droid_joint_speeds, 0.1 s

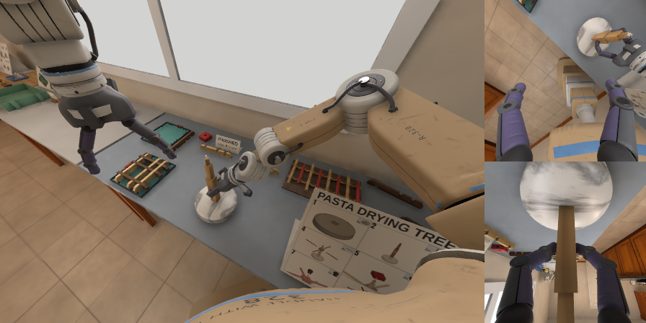R joints 97 16 -124 102 -24 -23 31, 463 -27 121, 43 47 -77, -72 69 2, 21, tips 0 -18 145, 0 19 146. L joints 135 5 -110 81 -84 46 -110, 392 123 372, 0 0 -100, 0 -100 0, 126, tips 0 75 146, 0 -74 147. Torso joints 522. Base. Camera 98 -24 613, 67 -21 -72, -29 -96 0

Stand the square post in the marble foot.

[-0.01, 0.00, 0.00, 0.01, 0.00, -0.02, 0.00, 0.95, 0.000, -0.156, 0.101, 0.000, 0.228, 0.208, 0.00, 0.00, 0.00, 0.00, 0.00, 0.00, 0.00, 0.00, 0.000, 0.000, 0.000, 0.000, 0.000, 0.000, 0.000, 0.000, 0.000, 0.00]
